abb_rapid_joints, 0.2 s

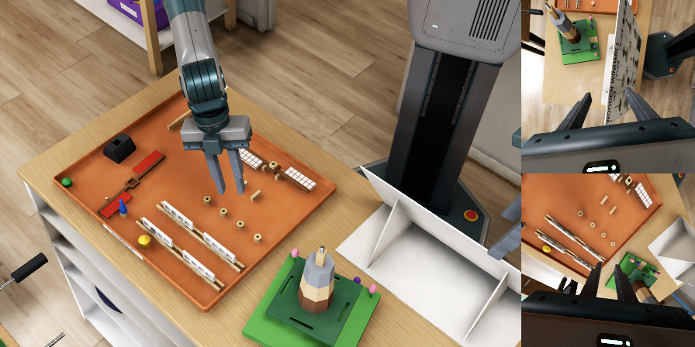R joints 97 55 -100 90 -78 75 19, 660 -353 1013, 8 22 -97, -25 95 20, 30. L joints 96 36 -80 87 -77 94 137, 660 168 1131, -2 -22 -98, -99 12 0, 80. Torso joints 745. Base. Camera 1408 9 2042, -60 -24 -77, -38 93 1
T_ROB_R: MoveAbsJ [97.2,55.3,-100.0,90.4,-77.9,74.7,19.1], vmax, fine, tool0;
T_ROB_R: g_MoveTo 30.2;
T_ROB_L: MoveAbsJ [96.0,35.6,-79.9,86.9,-77.1,94.3,136.9], vmax, fine, tool0;
T_ROB_L: g_MoveTo 80.4;
Set_torso [744.7];
Set_base [0.0,0.0,0.0];

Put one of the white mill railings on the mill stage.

T_ROB_R: MoveAbsJ [96.5,57.9,-101.4,86.8,-73.4,73.2,34.2], vmax, fine, tool0;
T_ROB_L: MoveAbsJ [96.3,35.5,-79.9,86.7,-76.9,94.6,136.9], vmax, fine, tool0;
Set_torso [741.2];
